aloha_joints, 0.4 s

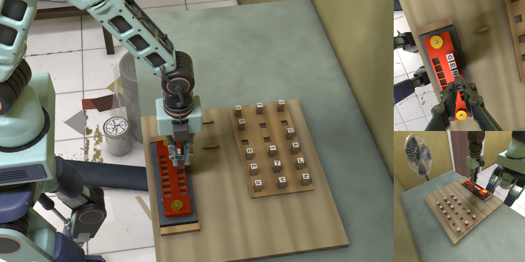R joints 23 21 13 128 -9 31 -91, 392 -74 126, 0 0 -100, 100 -3 0, 14. Torso joints 409. Base. Camera 324 -823 1162, 9 62 -78, 99 -15 0
[0.409, 0.374, 0.230, 2.235, -0.157, 0.546, -1.597, 0.10, 0.409, 0.000, 0.000, 0.000]

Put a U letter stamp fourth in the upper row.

[0.411, 0.374, 0.229, 2.243, -0.170, 0.546, -1.615, 0.00, 0.409, 0.000, 0.000, 0.000]
